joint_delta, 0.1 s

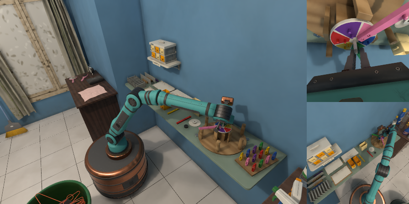R joints 18 31 62 40 88 -92, 959 -139 970, 20 61 -76, -95 31 0, 13. Base. Camera 754 -1035 1718, -22 81 -55, 98 19 -11

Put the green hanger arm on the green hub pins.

R500500509500493494487
